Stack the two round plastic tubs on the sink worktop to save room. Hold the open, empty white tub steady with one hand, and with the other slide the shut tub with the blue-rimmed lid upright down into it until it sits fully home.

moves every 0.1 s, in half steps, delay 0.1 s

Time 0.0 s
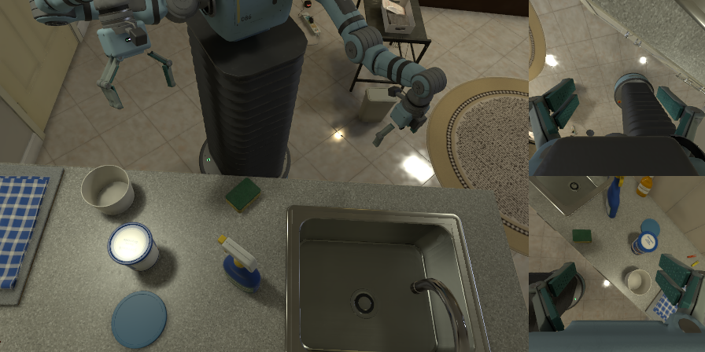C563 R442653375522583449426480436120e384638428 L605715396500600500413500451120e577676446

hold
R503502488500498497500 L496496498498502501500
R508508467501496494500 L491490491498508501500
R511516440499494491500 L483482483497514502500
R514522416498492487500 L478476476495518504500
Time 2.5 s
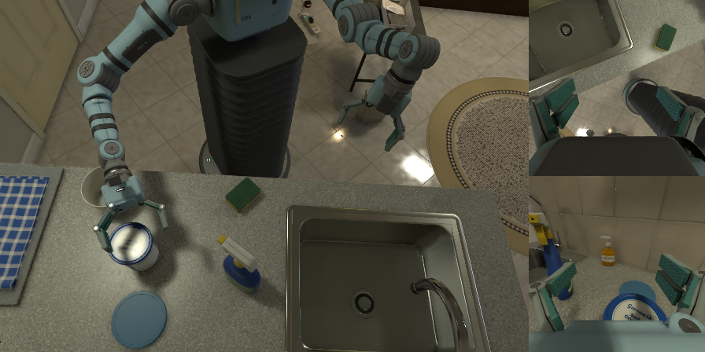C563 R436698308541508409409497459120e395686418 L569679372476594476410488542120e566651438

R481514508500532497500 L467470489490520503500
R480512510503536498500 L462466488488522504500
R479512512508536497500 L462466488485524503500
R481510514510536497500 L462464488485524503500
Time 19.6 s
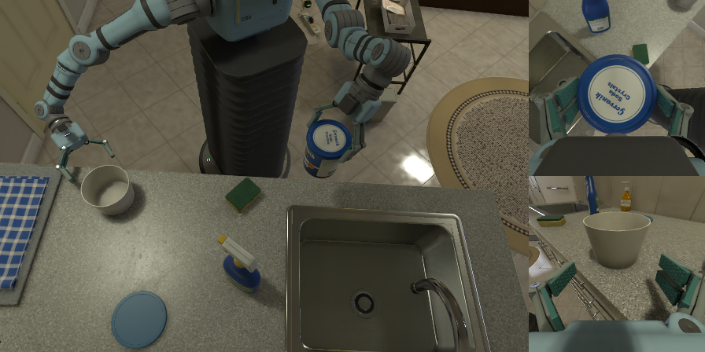C563 R382737374564525427425500434120e384685441 L545676364460586467437500577108e557654436

R530510466
R540514454
R546514447503500500500
R542512455
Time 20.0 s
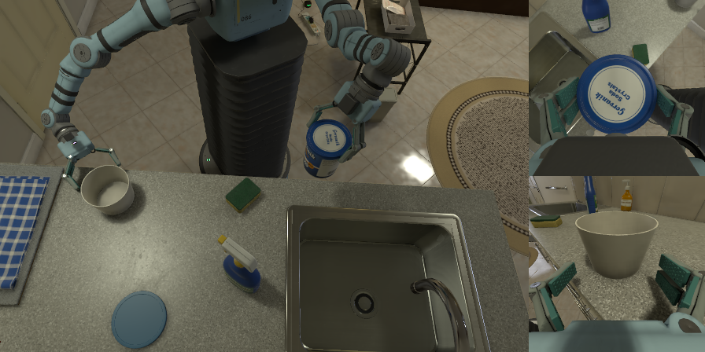C563 R387739367564525427425500434120e385686439 L545676364460586467437500577108e557654436

R533510464
R523506474
R518504480
R510502490
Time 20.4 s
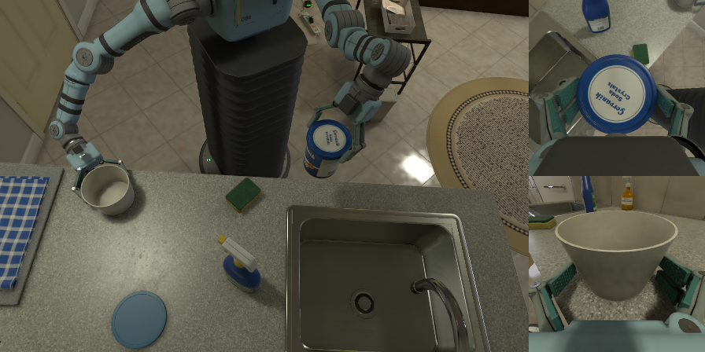C563 R395742359564526427425501434120e387688436 L545676364460586467437500577108e557654436

R503500498
hold
hold
R500500500498500501486
hold
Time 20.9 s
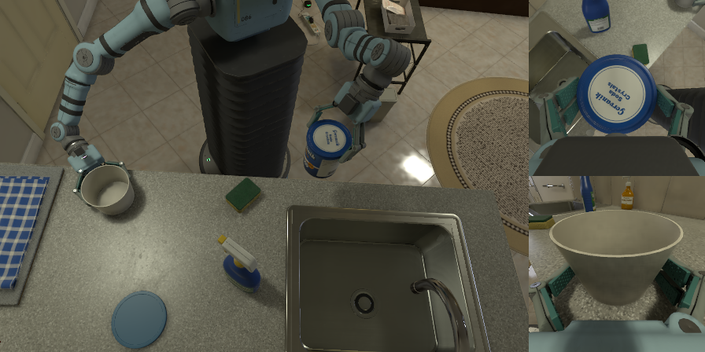C563 R396742357564526427425500434120e387688436 L545676364460586467437500577108e557654436

hold
R500498503
hold
hold
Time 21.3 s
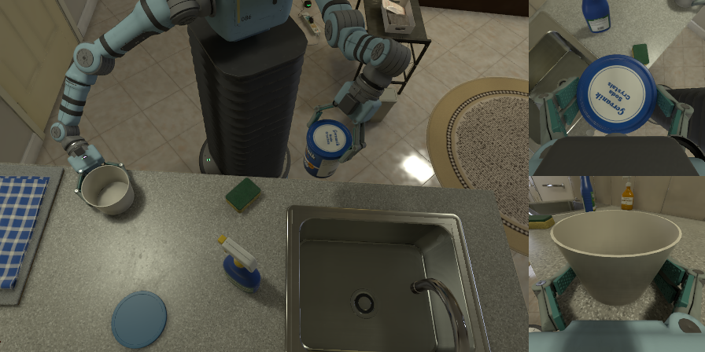C563 R396742357564526427425500434114e387688436 L545676364460586467437500577108e557654436

hold
R498490501
R498480501500500500490
R500472503
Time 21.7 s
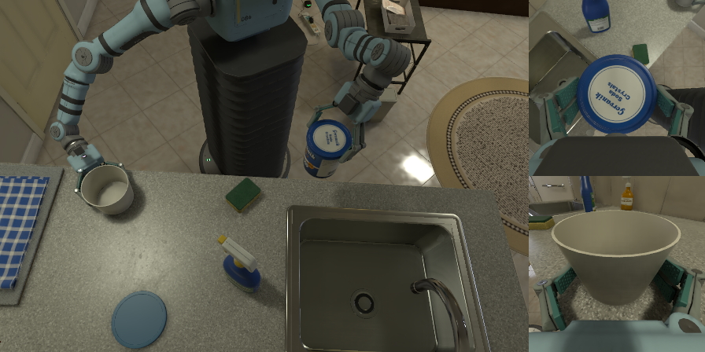C563 R396741357563526427425500434113e387687436 L545676364460586467437500577108e557654436

R502466503
R502470503
R501478502
R501488502
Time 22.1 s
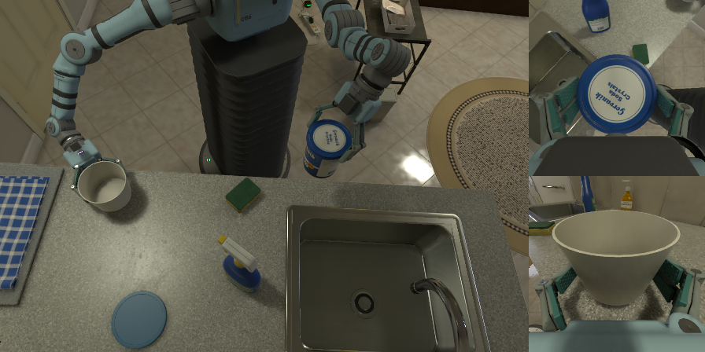C563 R396736357563527427425500434112e383678435 L545676364460586467437500577108e557654436

hold
hold
hold
R514494505500492500500
R531490509500484500500
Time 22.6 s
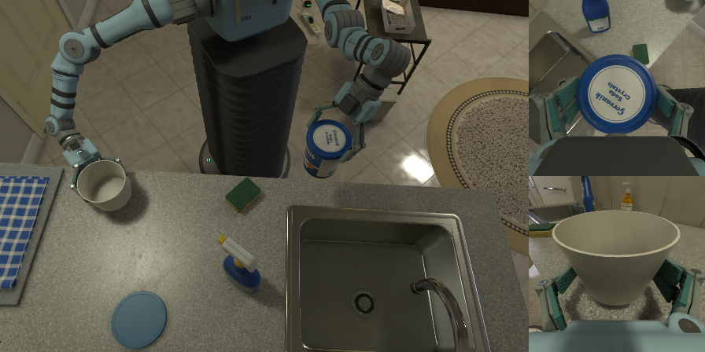C563 R396734357564526427425500434112e383676434 L545676364460586467437500577108e557654436

R551486515500474500500
R564482520500466500500
R571482523500462500500
R576482527499460498500
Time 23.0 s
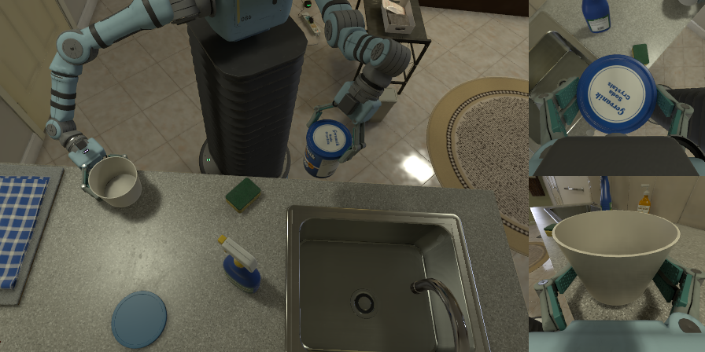C563 R404732359573526436434500425112e383674431 L545676364460586467437500577108e557654436

R578484530499460498500
R582488535500460500500
R585492540500460500500
R586492541500460500500
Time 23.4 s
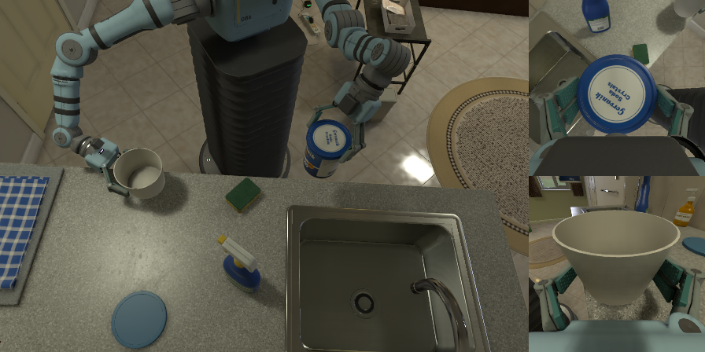C563 R422729365589526462461499408112e384672428 L545676364460586467437500577108e557654436

R590488543500460500500
R592484545500462500500
R596482547500462500500
R595480550500462500500
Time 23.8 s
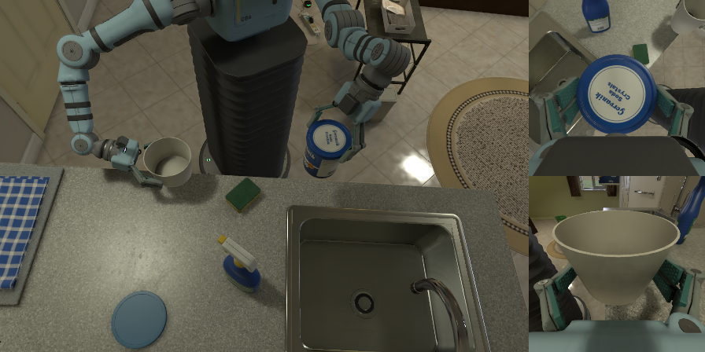C563 R441728373596526488488500401112e385673426 L545676364460586467437500577108e557654436

R599482549500466500500
R598486547500472500500
R600488544500478500500
R602490535500484500500
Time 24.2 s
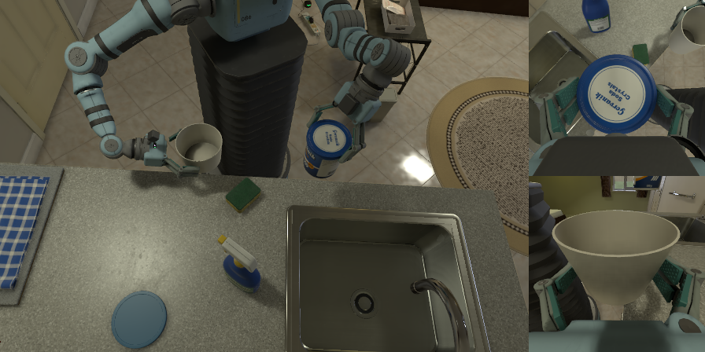C563 R463724383596526512513500401112e388682426 L545676364460586467437500577108e557654436

R606492524498490501500
R607494509498496501500
R610494492497502500500
R610496478497506500500
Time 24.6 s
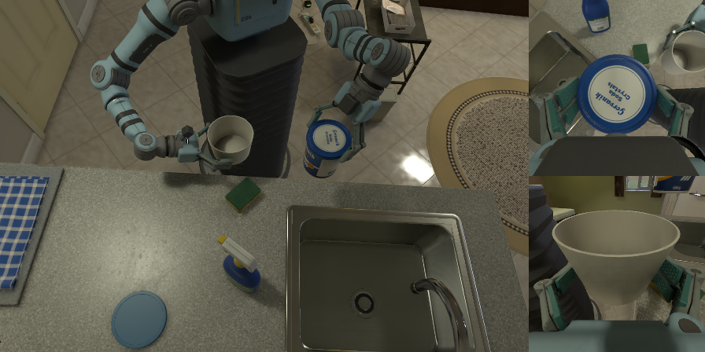C563 R485723389594526521522501402112e399701427 L545676364460586467437500577108e557654436

R606500466498512501500
R603502455500514500500
R601502452500516500500
R601500452498516501500
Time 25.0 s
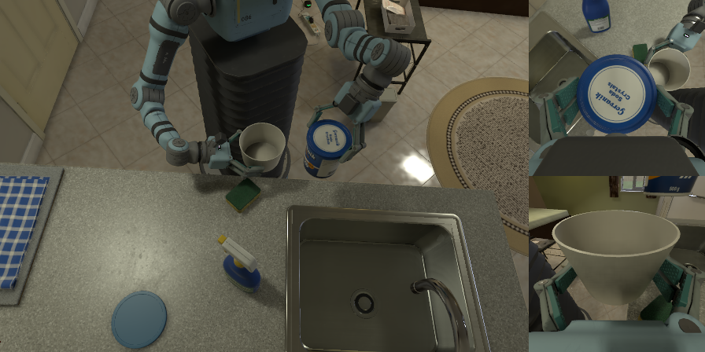C563 R504724383595526517518500402112e423716424 L545676364460586467437500577108e557654436

R599496453498516501500
R598494454498516501500
R591492459498516501500
R579492465498516501500
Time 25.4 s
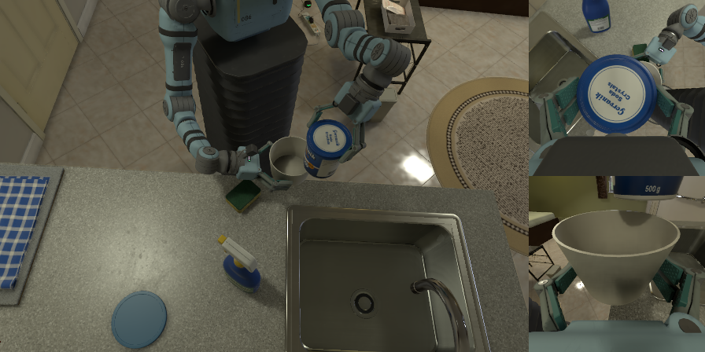C563 R526724373596525509509500400112e446720420 L545676364460586467437500577108e557654436

R560492474498512501500
R546494482500508500500
R526496491500506500500
R508496497
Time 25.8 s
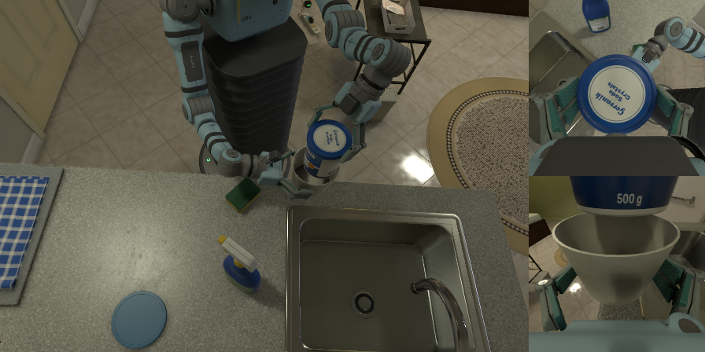C563 R542723365597526500500500400112e459718418 L545676364460586467437500577108e557654436

hold
hold
L500510503
L502526503
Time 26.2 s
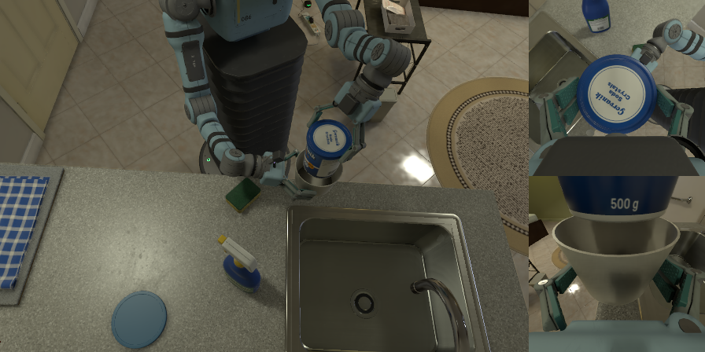C563 R543722365597526499499500400112e460718418 L545676364460586467437500577108e557654436

L502542503
L502552503
L500560503
L500558503
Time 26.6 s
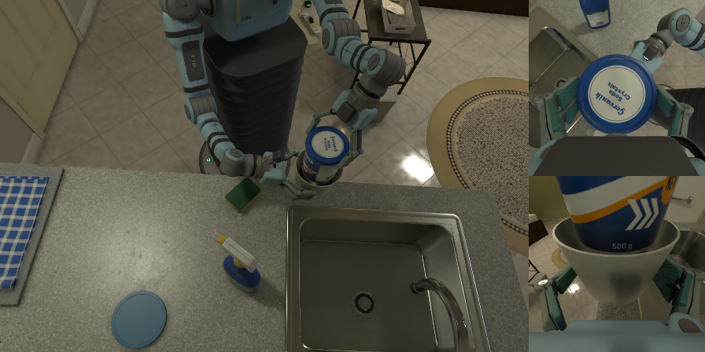C563 R543722365597526499499500400112e460718418 L546683364460586467437500577108e556663436

L498550504
L498542504
L500532503
L500524503
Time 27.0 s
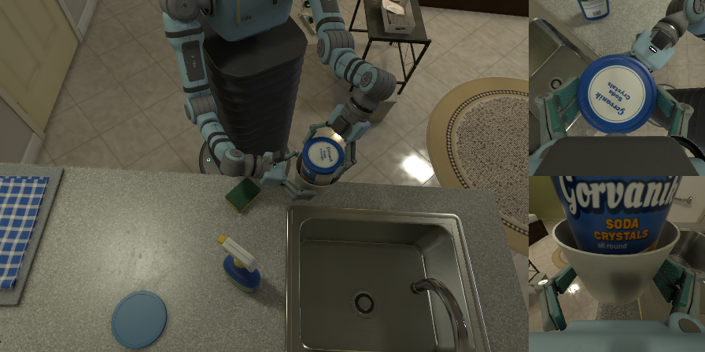C563 R543722365597526499499500400112e460718418 L545696364460586467437500577108e555671437

L500518503
L501512502
R500498503
hold
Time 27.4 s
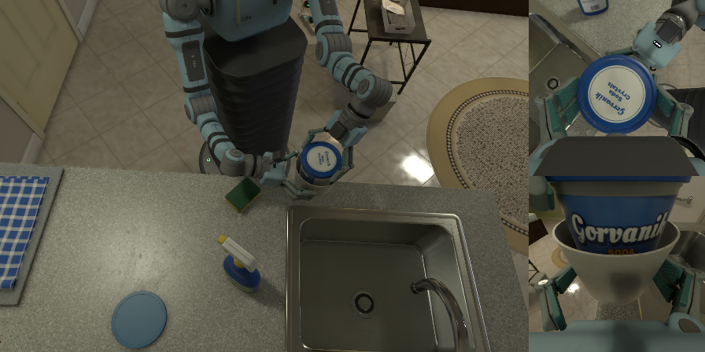C563 R543723365597526499499500400112e460718418 L545701364460586467437500577108e555674438

L500502503
hold
L500502503500500500512
hold
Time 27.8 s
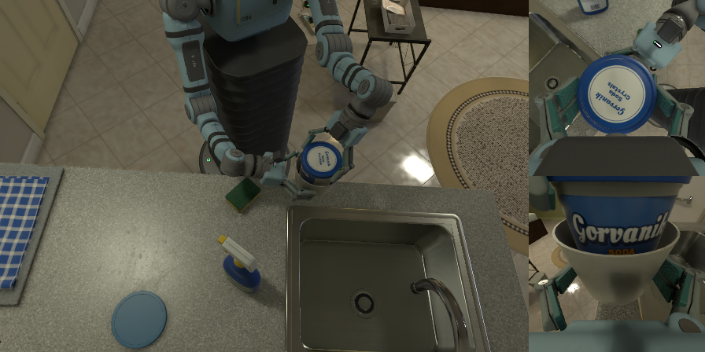C563 R543723365597526499499500400112e460718418 L546701364460586467437500577108e555674438

hold
hold
R498498501500500500500 L498496501
L502484503
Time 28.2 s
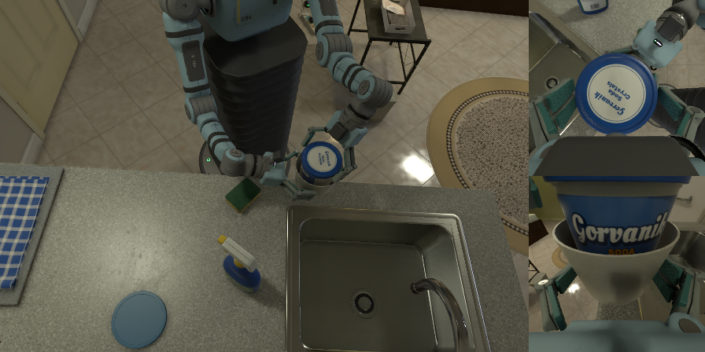C563 R543723365597526499499500400112e460718418 L546702364460586467437500577120e555674438

L506468508
R500496503 L510452510
R497496502 L511442512
R478496496 L511448512
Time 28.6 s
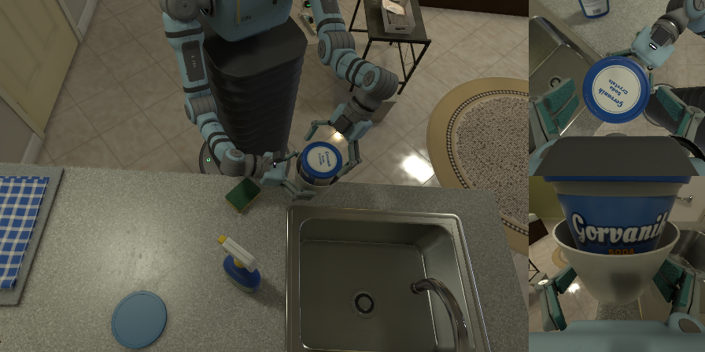C563 R543723365596526499499500400112e460718418 L547694365460586467436500577120e556672437

R454498491 L507460510
R428498485502502499500 L502476506
R406496482
R397496480502502499500
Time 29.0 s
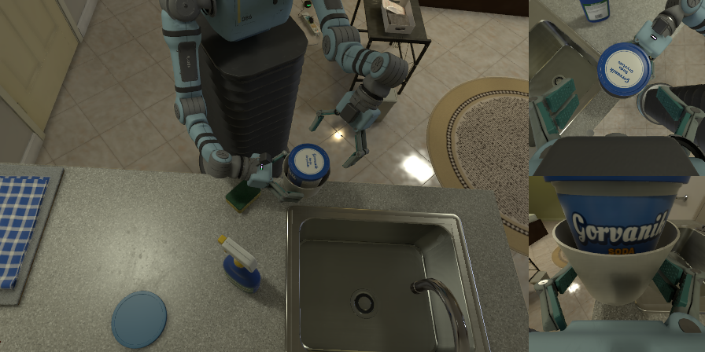C563 R532723362596526498498501400112e452718417 L549687367460585467437500577120e558667437

R394494480
R394492480500504500500
R394490483
R395490484500504500500
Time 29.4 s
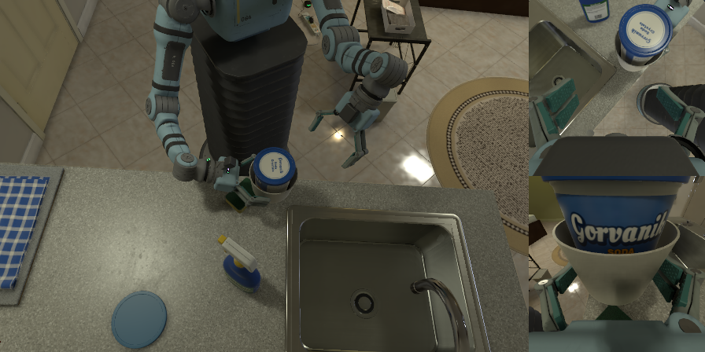C563 R509722358596526496495501400112e433715416 L549687367460586467437500577120e558667437

R392494484500506500500
R392498484500508500500
R393500486500510500500
R395502487500512500500
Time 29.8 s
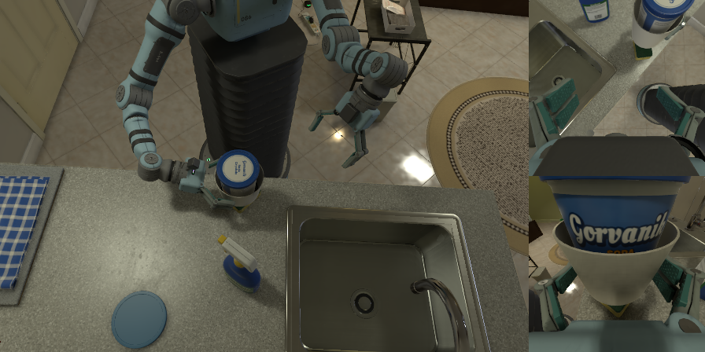C563 R489721355596526492491501400112e414706417 L549687367460585467437500577120e558667437

R394506490500512500500
R393510491500514500500
R395512492500514500500
R392514494501518502500
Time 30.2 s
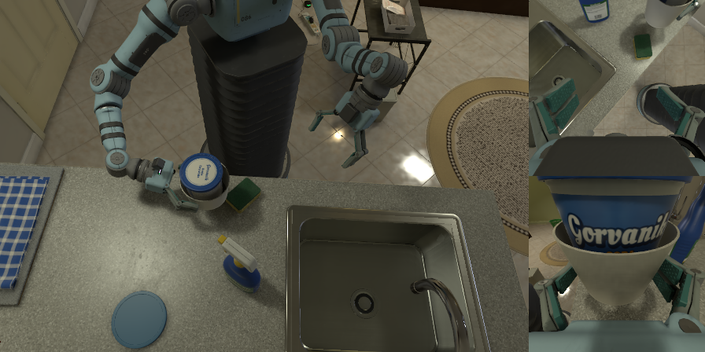C563 R464723353595525482481501402112e399695420 L549687367460586467437500577120e558667437

R393516496501520502500
R394516497500520500500
R394516500498522501500
R395518502500526503500
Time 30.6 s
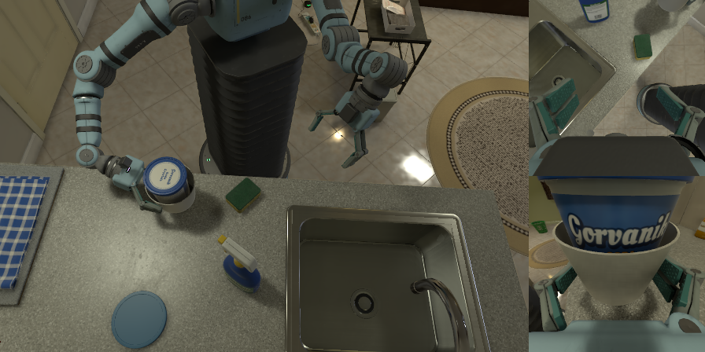C563 R444726352592525470469502405112e391686424 L548687367460586467437500577120e558667437

R395518504501526502500
R393520508500528500500
R397520510500532500500
R401522513500534500500
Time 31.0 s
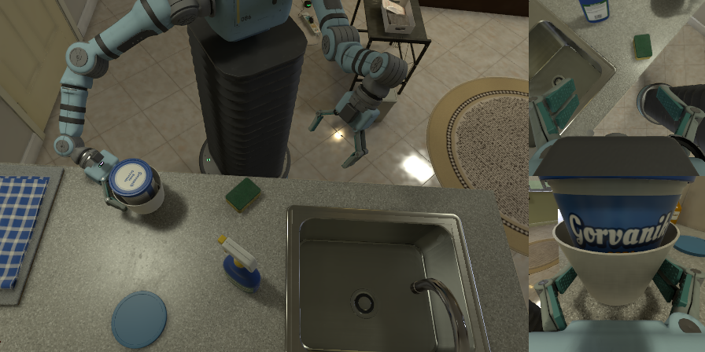C563 R421730353585526453451501413112e387682428 L548687367460586467437500577120e558667437

R407522515500532500500
R421522517500530500500
R439522514500528500500
R460524509500520503500
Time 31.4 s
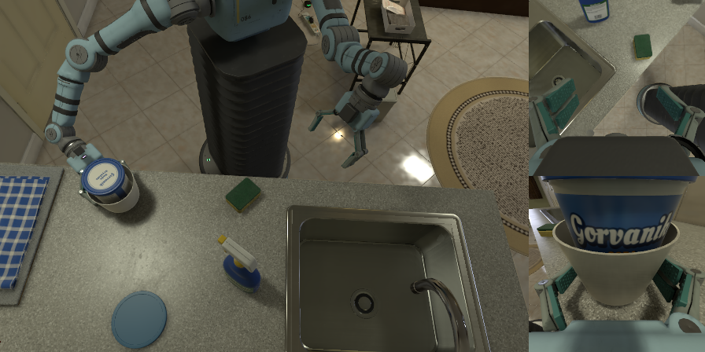C563 R400736356570526434431502428112e386682433 L548687367460586467437500577120e558667437

R477526506498514501500
R490522503 L503500500
R497518502
R500510503
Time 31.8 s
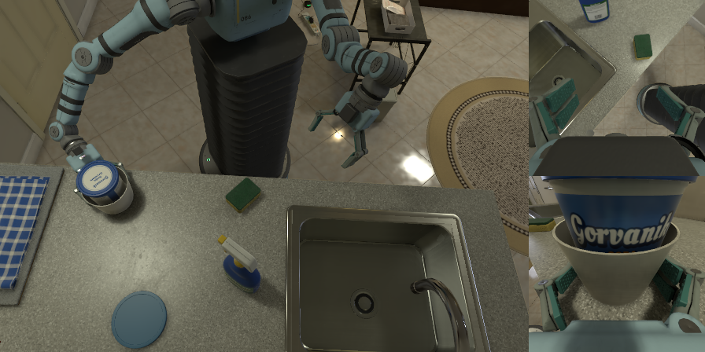C563 R396741357564525428425501434112e387687435 L548687367460586467437500577120e558667437

hold
hold
R500500500
R500498500500500500500
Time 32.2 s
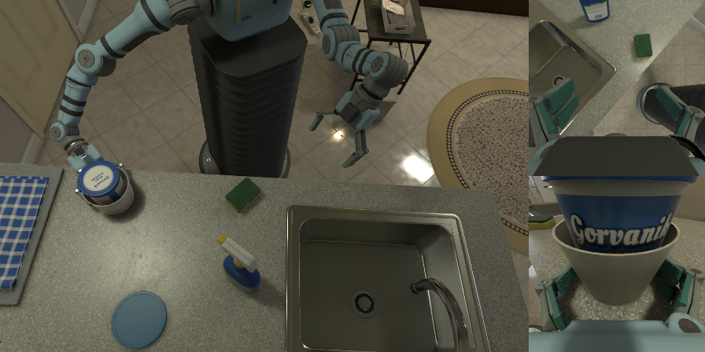C563 R396742358564525427425500434112e388689435 L549687367460585467437500577120e558667437

hold
hold
hold
hold
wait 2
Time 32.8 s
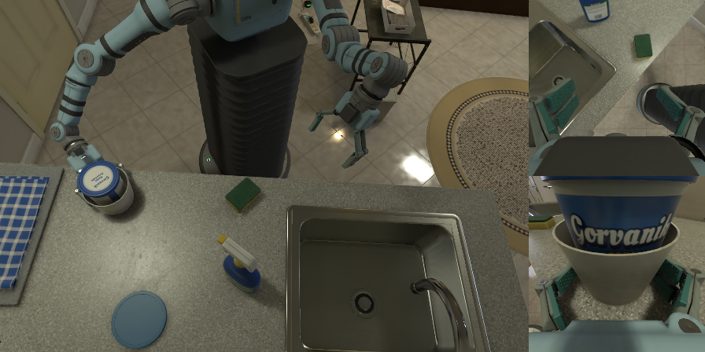C563 R396742357564525427425500434112e388689435 L549687367460586467437500577120e558667437

hold
hold
R501498502500500500510
hold
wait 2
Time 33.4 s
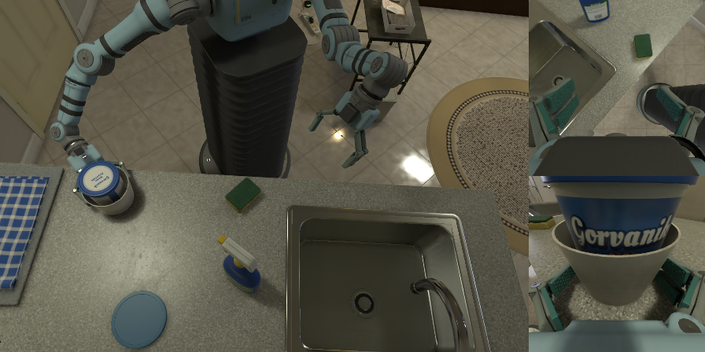C563 R396742357564525427425500434120e388689435 L549687367460586467437500577120e558667437

R498500501
R490500510502500499500
R481498521503500498500
R472492533
R465488540
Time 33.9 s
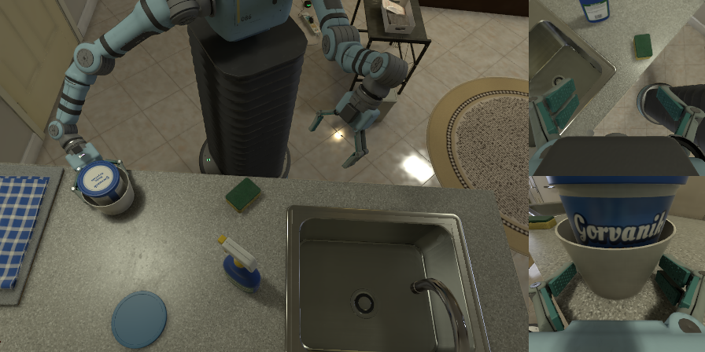C563 R394742360564526428425501434120e387688436 L549687367460586467437500577120e558667437

R460486546
R459484549
R464486543
R473488532
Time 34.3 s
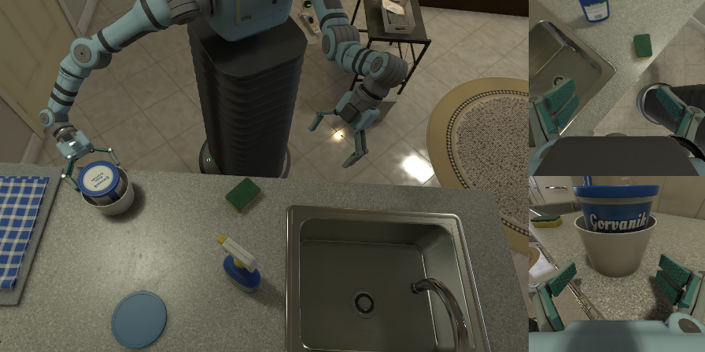C563 R385739369564526428425501434120e385686439 L549687367460586467437500577120e558667437

R489494515
R497498507500500500500
hold
hold
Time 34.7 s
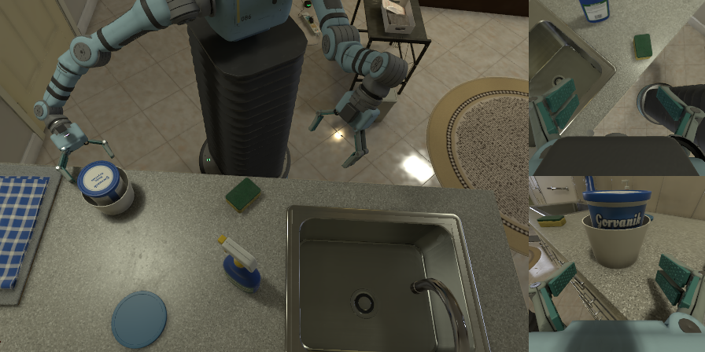C563 R382738373564526428425501434120e385686440 L549687367460586467437500577120e558667437

R500498500
hold
hold
hold
